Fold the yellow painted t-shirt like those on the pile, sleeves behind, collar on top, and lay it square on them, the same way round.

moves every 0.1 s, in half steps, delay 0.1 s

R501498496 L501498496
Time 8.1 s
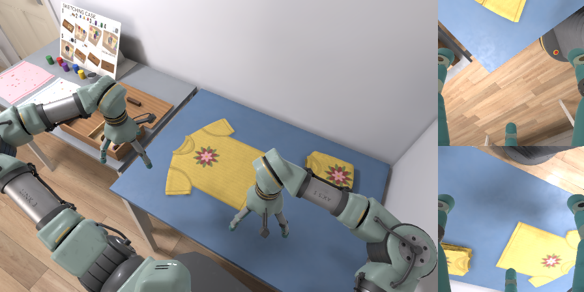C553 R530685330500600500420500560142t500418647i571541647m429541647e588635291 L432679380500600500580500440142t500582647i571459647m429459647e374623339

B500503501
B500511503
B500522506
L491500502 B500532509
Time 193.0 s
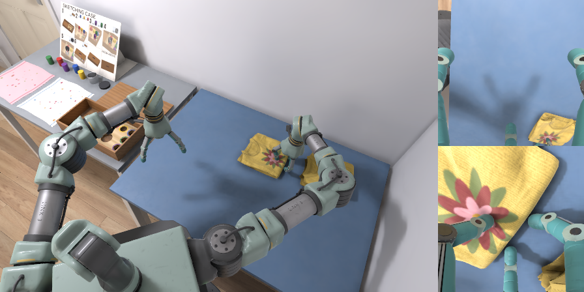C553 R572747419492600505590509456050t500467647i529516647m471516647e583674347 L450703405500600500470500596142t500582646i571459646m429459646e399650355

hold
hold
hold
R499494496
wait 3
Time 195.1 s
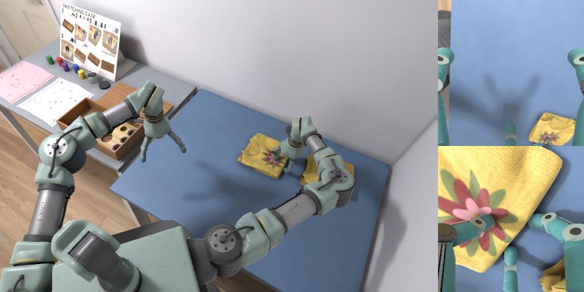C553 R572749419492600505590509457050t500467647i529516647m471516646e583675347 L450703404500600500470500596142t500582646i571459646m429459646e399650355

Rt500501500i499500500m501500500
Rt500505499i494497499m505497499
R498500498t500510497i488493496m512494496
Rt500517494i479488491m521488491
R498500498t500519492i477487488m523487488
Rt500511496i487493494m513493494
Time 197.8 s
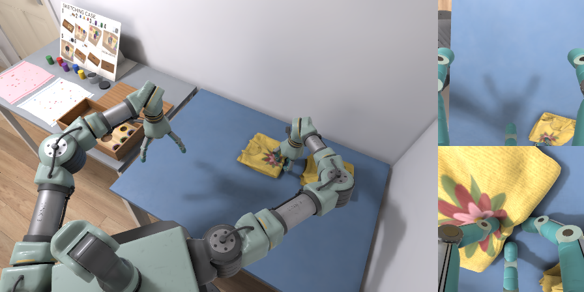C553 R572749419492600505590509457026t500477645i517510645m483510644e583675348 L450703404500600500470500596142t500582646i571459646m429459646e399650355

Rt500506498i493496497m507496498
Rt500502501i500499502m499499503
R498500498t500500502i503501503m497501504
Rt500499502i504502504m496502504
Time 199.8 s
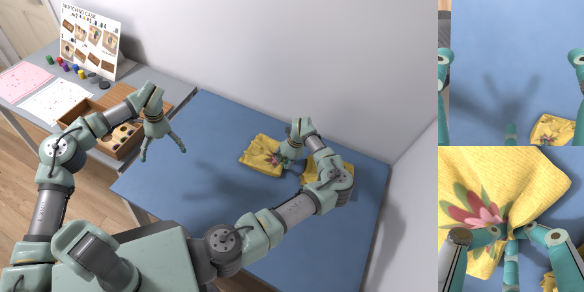C553 R572749420492600505590509457004t500489644i508505643m492505643e583675348 L450703405500600500470500596142t500582646i571459646m429459646e399650355

Rt500518490i478487483m522487483
Rt500519489i477486482m523486482
hold
hold
Ri477486481
Rm523486481
R501504496
hold
R501502496
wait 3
R501504496
hold
hold
R501494496
R501490496
R503484496498500498500
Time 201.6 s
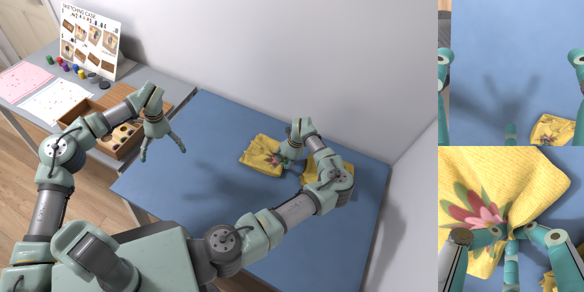C553 R572749419492600505590509456003t500489644i508505643m493505643e583675348 L450703405500600500470500596142t500582646i571459646m429459646e399650355

R503478496
R503472494
R503468494
R505466495
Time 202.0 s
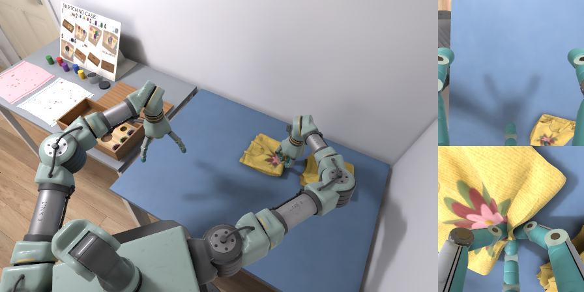C553 R573746419493600504590508456003t500489644i508505643m493505643e583674347 L450703405500600500470500596142t500582646i571459646m429459646e399650355

R507466495500498500500
R509466494
R509464494
R510464492500498500500
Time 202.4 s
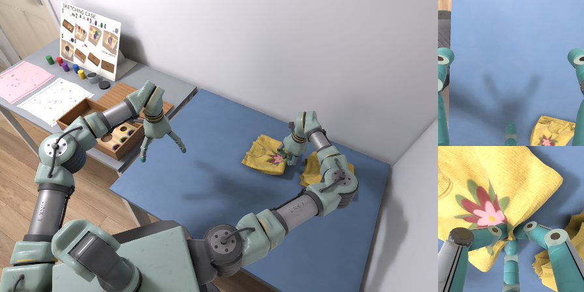C553 R574741419493600504590508457003t500489644i508505643m493505643e584673346 L450703405500600500470500596142t500582646i571459646m429459646e399650355

R512466492
R514468492500496500500
R514470492
R512472492502498502500
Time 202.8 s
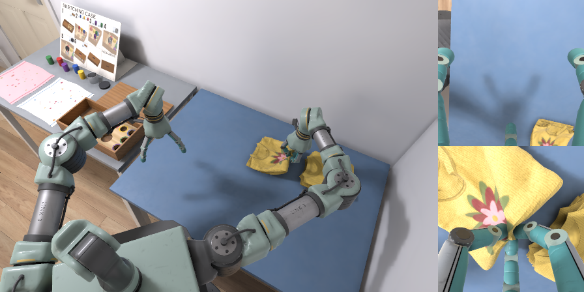C553 R576735418493600504591508459003t500489644i508505643m493505643e585672345 L450703405500600500470500596142t500582646i571459646m429459646e399650355

R512474492502498502500
R512478492
R509482494
hold
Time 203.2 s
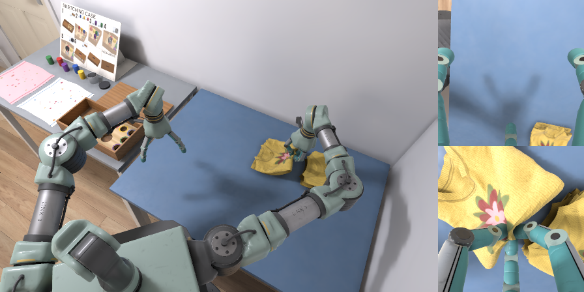C553 R579731417491600504591510460003t500489644i508505643m493505643e586672343 L450703405500600500470500596142t500582646i571459646m429459646e399650355

hold
hold
R503492494
R507486493
R514482490500498498500
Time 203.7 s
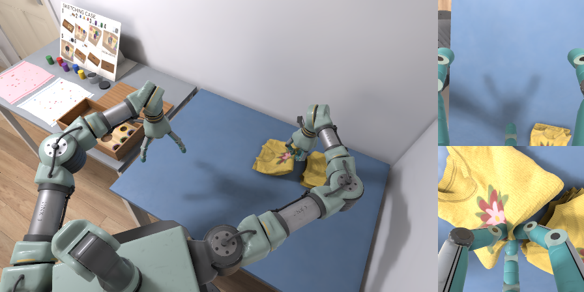C553 R580730416491600504591510460003t500489644i508505643m493505643e586672343 L450703405500600500470500596142t500582646i571459646m429459646e399650355

R518480491
R520478490
R523476488
R527478487500498500500
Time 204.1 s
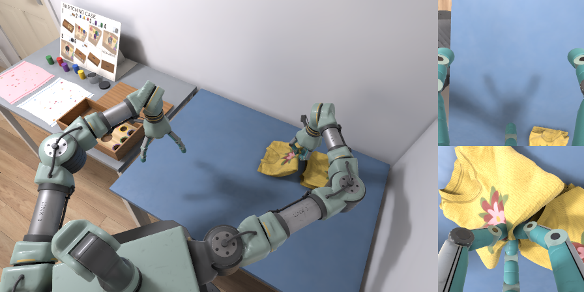C553 R583727415492600504591509461003t500489644i508505643m493505643e586671342 L450703405500600500470500596142t500582646i571459646m429459646e399650355

R529478487
R531482485500498498500
R531486485
R532490484500498498500
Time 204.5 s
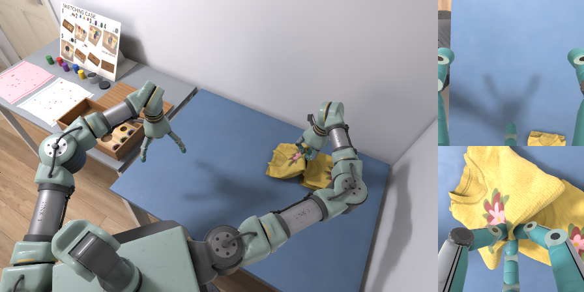C553 R589724413492600504592509462003t500489644i508505643m493505643e587671340 L450703405500600500470500596142t500582646i571459646m429459646e399650355

R534490484502498498500
R536492482503498496500
R536492482
R536492484
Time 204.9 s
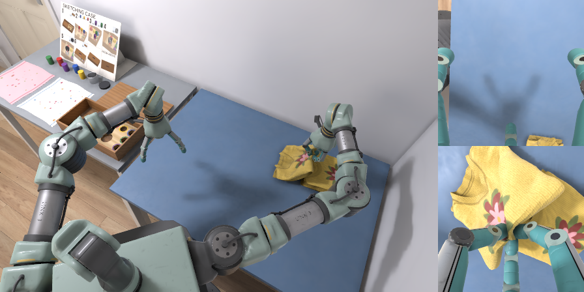C553 R595724411494600505592508463003t500489644i508505643m493505643e588671338 L450703405500600500470500596142t500582646i571459646m429459646e399650355

R536492484500500498500
R533494486
R531496485502500498500
R527496485502498498500
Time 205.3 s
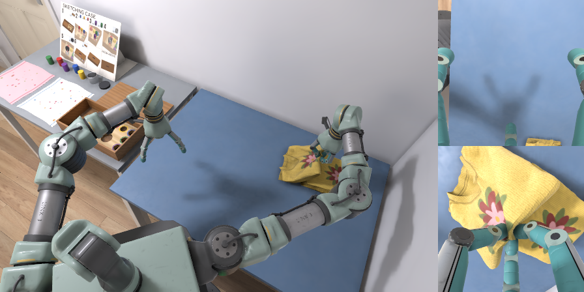C553 R601723409495600505593507463003t500489644i508505643m493505643e589671337 L450703405500600500470500596142t500582646i571459646m429459646e399650355

R525496486
R521494488
R518496491500500498500
R512496492
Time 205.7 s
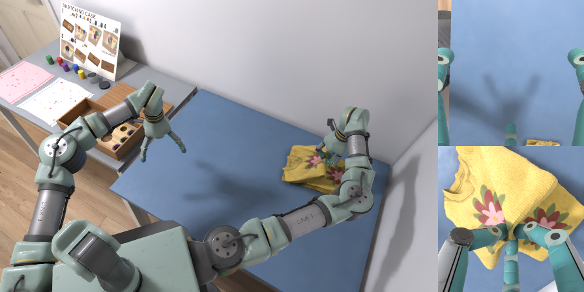C553 R606723407495600506593507464003t500489644i508505643m493505643e589671335 L450703405500600500470500596142t500582646i571459646m429459646e399650355

hold
hold
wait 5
R503496496
R507498495500500498500
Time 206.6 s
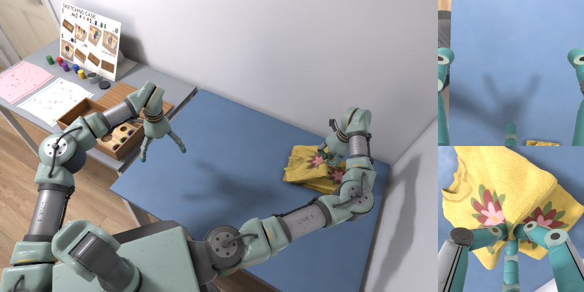C553 R608723406496600506593506463003t500489644i508505643m493505643e589671335 L450703405500600500470500596142t500582646i571459646m429459646e399650355

R511500494
R515502495501500496500
R518504493
R520504492503500496500
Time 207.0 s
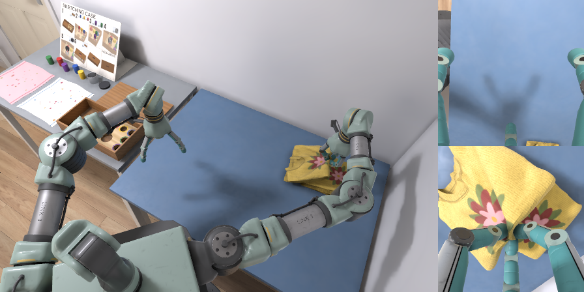C553 R610724406497600507593505463003t500489644i508505643m493505643e589671335 L450703405500600500470500596142t500582646i571459646m429459646e399650355

R522506492
R524506490503500496500
R524508490501500496500
R524508490501502496500
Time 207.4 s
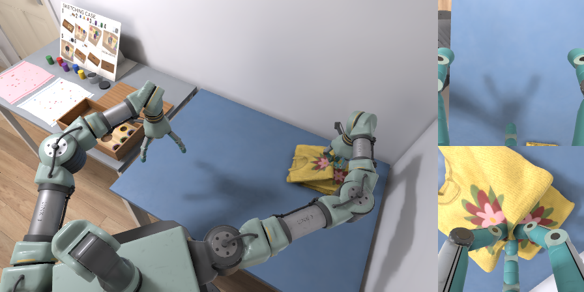C553 R614725405499600508593504464003t500489644i508505643m493505643e590671334 L450703405500600500470500596142t500582646i571459646m429459646e399650355

R524510490501502496500
R525512488503500496500
R527512489503500496500
R527512489503500496500
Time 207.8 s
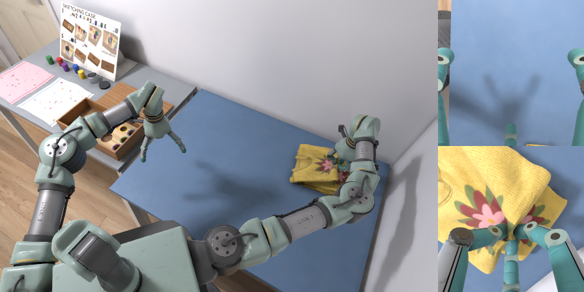C553 R619728404501600508593502463003t500489644i508505643m493505643e590671334 L450703405500600500470500596142t500582646i571459646m429459646e399650355

R525514488503500496500
R523516488
R523516488501500496500
R521514488
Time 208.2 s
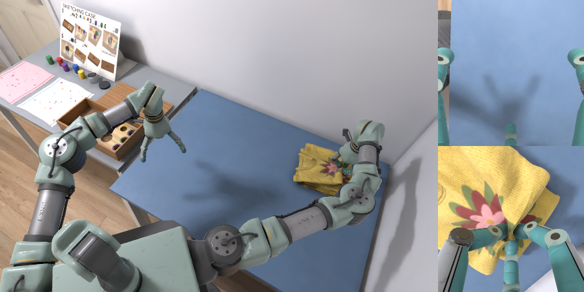C553 R624731402503600509593501463003t500489644i507505643m493505643e590672333 L450703405500600500470500596142t500582646i571459646m429459646e399650355

R519514487503500496500
R517514485
R515514485500500498500
R513514486
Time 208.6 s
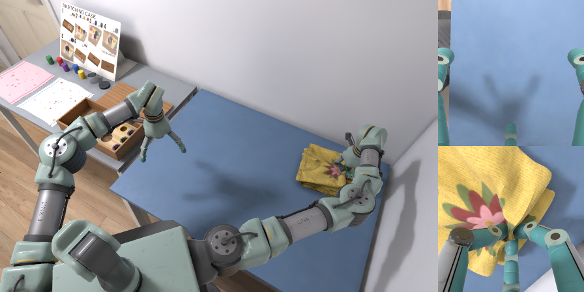C553 R628735400504599510593500463003t500489644i507505643m493505643e590672332 L450703405500600500470500596142t500582646i571459646m429459646e399650355

R510512488
R510510490500500498500
R508508489
R506506489
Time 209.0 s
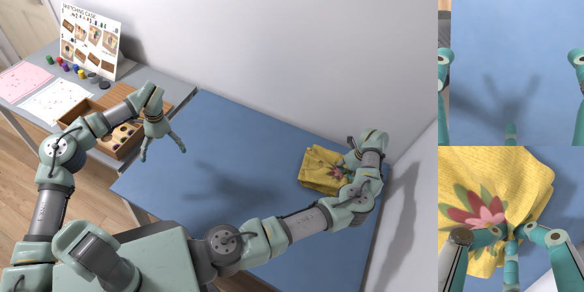C553 R630738399505599510593499463003t500489644i507505643m493505643e590672332 L450703405500600500470500596142t500582646i571459646m429459646e399650355

R504504491
R501500494
hold
R498496498498500500500
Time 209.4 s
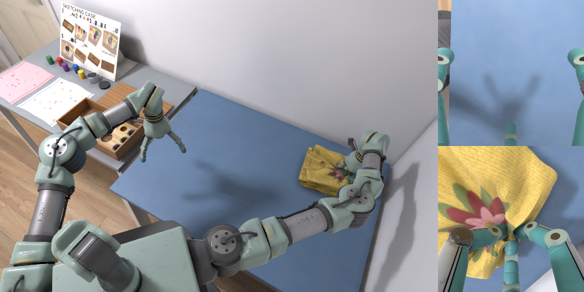C553 R631739398505599510593499463003t500489644i507505643m493505643e590672332 L450703405500600500470500596142t500582646i571459646m429459646e399650355

hold
hold
hold
hold
R499496496503500496500
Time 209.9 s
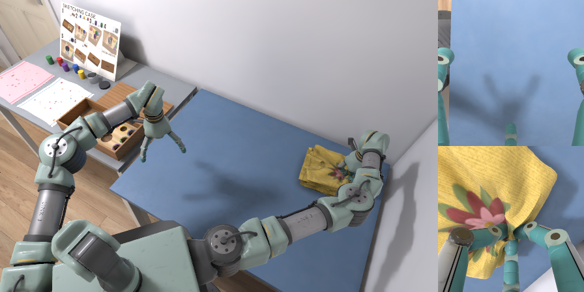C553 R631739398505599509593499463003t500489644i507505643m493505643e590672333 L450703405500600500470500596142t500582646i571459646m429459646e399650355

R501494496503500494500
R507494495
R509494494
R509496494
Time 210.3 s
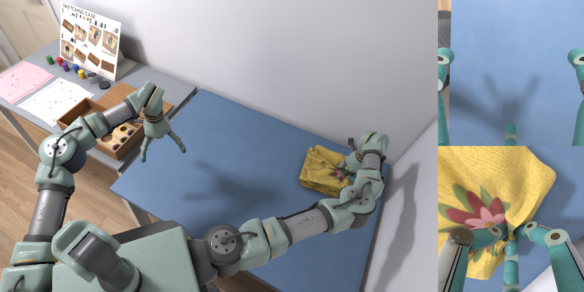C553 R632738398507599510593497463003t500489644i507505643m493505643e591672331 L450703404500600500470500596142t500582646i571459646m429459646e399650355

R507496495
hold
R501498496
hold
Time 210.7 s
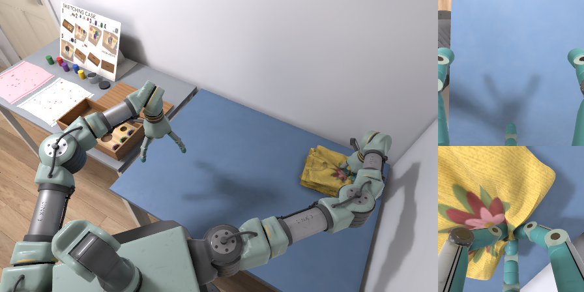C553 R634738397507599510593497463003t500489644i507505643m493505643e590672332 L450703405500600500470500596142t500582646i571459646m429459646e399650355

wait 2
R501496496t500517490i479487484m521487484
R503494494498502498500t500507496i491494493m509494493
R505494495t500494501i506502501m494503501
R505494495t500490503i510505503m490505503
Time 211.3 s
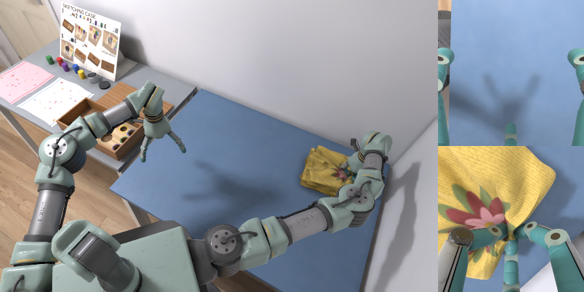C553 R634738397508599510593496462004t500489644i508505643m492505643e590672332 L450703405500600500470500596142t500582646i571459646m429459646e399650355

R503496494t500485503i515508504m485508504
R503496494t500488503i510506503m490505503
R503494494501500496500t500486501i508505501m492505501
R503494494500500492500t500489501i504502500m496502500
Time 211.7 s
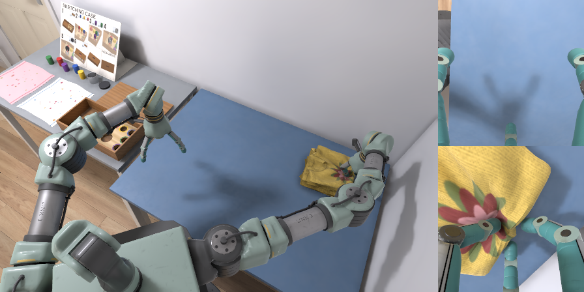C553 R636738397508599509592496462032t500476646i521512647m479512647e590672333 L450703404500600500470500596142t500582646i571459646m429459646e399650355

Rt500487501i505503500m495503500
R503496494t500490500i504502500m496502500
R503496494t500490500i505503500m495503500
R505496495t500491500i505503500m495503500
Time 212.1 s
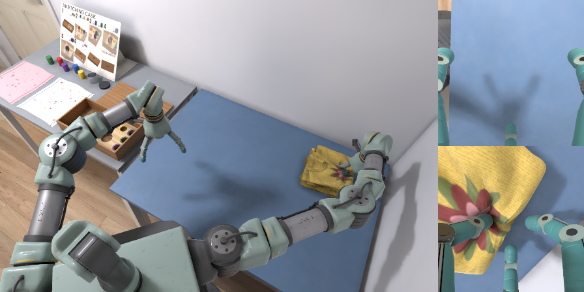C553 R637738396512599509592492462048t500464646i526515647m474515647e591672332 L450703404500600500470500596142t500582646i571459646m429459646e399650355

R503496494t500493500i505502500m495503500
R503496494t500492500i505503500m494503500
R503496494t500494500i504502500m496502500
R505494495t500494500i505503500m495503500
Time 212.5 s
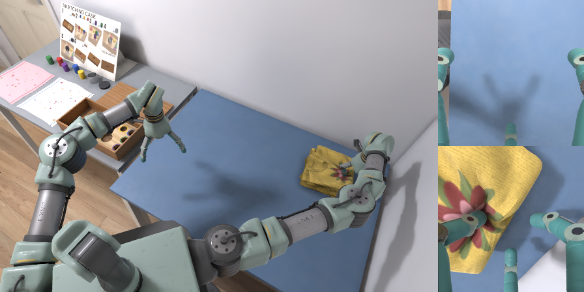C553 R638738396512599509592493462062t500456646i532518647m468518647e590672332 L450703405500600500470500596142t500582646i571459646m429459646e399650355

R505492495
R503488493t500495500i505503500m495503500
R503484494502500498500
R503482493i505503500m495503500
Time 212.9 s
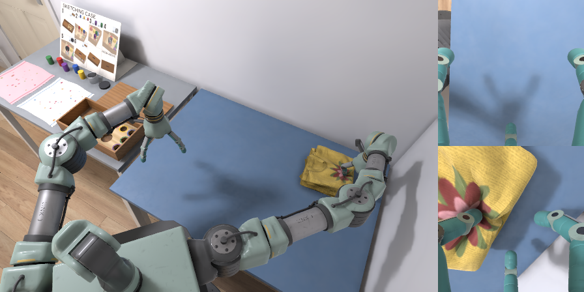C553 R639737395512599509592492462073t500451646i536521647m463521647e590672332 L450703405500600500470500596142t500582646i571459646m429459646e399650355

R503480494502500498500t500501501
R501478494t500499501i506503500m494503500
R498476498502500498500
R496474497504500499500t500498500i504503500m496503500
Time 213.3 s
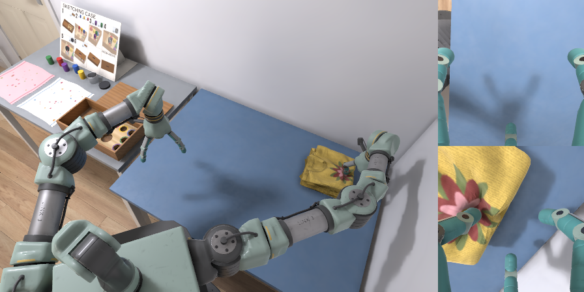C553 R640734395513599510592492462082t500450647i542524647m458524647e591672331 L450703405500600500470500596142t500582646i571459646m429459646e399650355

R494470501506500501500t500497500i504503500m496502500
R491468502506498501500t500496500i504502500m496502500
R489464504506500501500t500495500i505503500m495503500e502504498
R487462506506500499500e502504498
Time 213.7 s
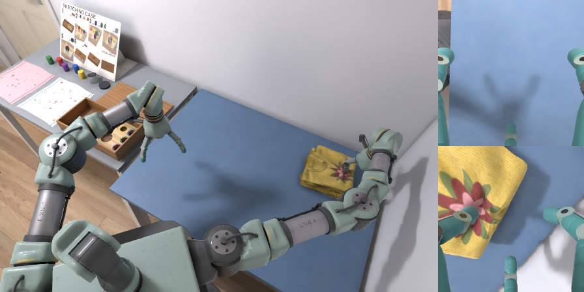C553 R639729396512598514592494462091t500446647i546527647m454526647e591671329 L450703405500600500470500596142t500582646i571459646m429459646e399650355

R482460509508500501500t500495500i505503500m495503500e502502500
R480460510508498501500e502498502
R477460514508498501500t500494500i505503500m495503500e501496506
R477460514506500501500t500497500i503502500m497502500e500498508
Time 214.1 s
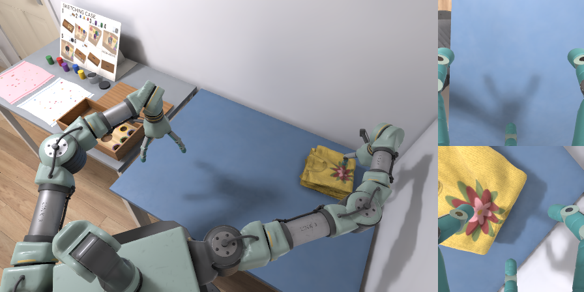C553 R636723398512598518593496462102t500441647i551530647m449530647e592672327 L450703405500600500470500596142t500582646i571459646m429459646e399650355

R477460514506500501500t500494500i505503500m495503500e499500508
R477462516508500501500t500497500i503501500m498501500
R475464516508500501500t500493500i506503500m494503500
R475466516510500502500t500497500i503501500m497502500
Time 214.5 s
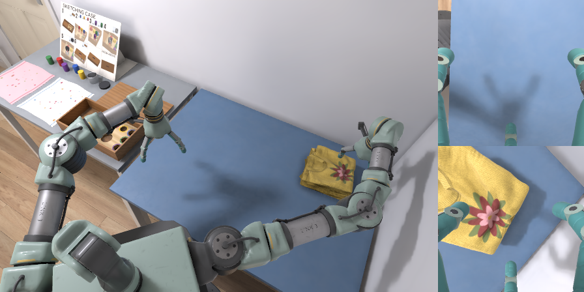C553 R632716401511597522593498462113t500435647i556532647m444532647e592671327 L450703405500600500470500596142t500582646i571459646m429459646e399650355

R472468517510498502500t500493499i506504499m494504499
R472468519510498502500t500498499i502502499m497502499
R470470521508500501500t500493500i506504500m494504500
R467470522508500501500t500498500i502501500m498501500
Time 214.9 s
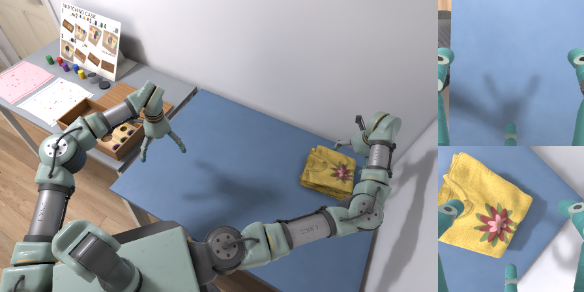C553 R628711405510596528593501463125t500430646i561535647m439535646e592671326 L450703404500600500470500596142t500582646i571459646m429459646e399650355

R465472522507500503500t500493500i506503500m494503500
R465474522507498503500t500498500i502501500m498501500
R467474522507498503500t500494500i507504500m493504500
R467476522508498501500t500495500
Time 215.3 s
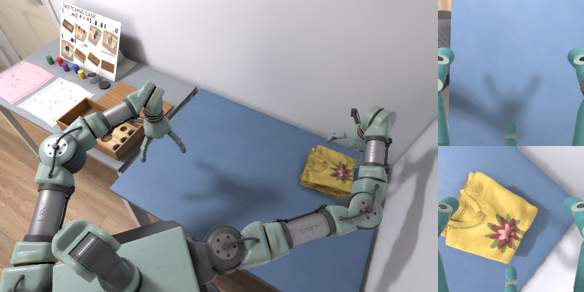C553 R622707410508594532593504463137t500423647i566538647m434538647e592671327 L450703405500600500470500596142t500582646i571459646m429459646e399650355

R470478521508500501500m497502500
R470480519506500501500
R472480519506500501500
R472482517
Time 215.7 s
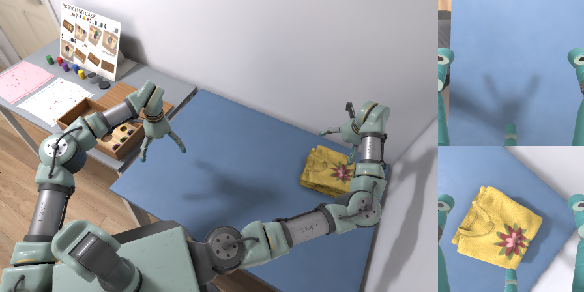C553 R617703414507593536593507464142t500418646i571541647m429541647e591670329 L450703405500600500470500596142t500582646i571459646m429459646e399650355

R482486511504500501500
hold
hold
hold
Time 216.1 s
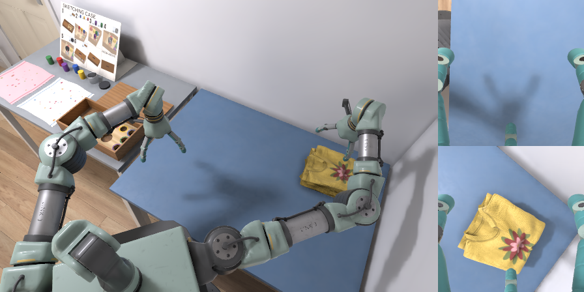C553 R614702416507592537593508464142t500418646i571541647m429541647e591670330 L450703405500600500470500596142t500582646i571459646m429459646e399650355

R497502493498506502500
R498508489495510503500
R496512487495516505500
R499514486493518505500
R497516485493522505500
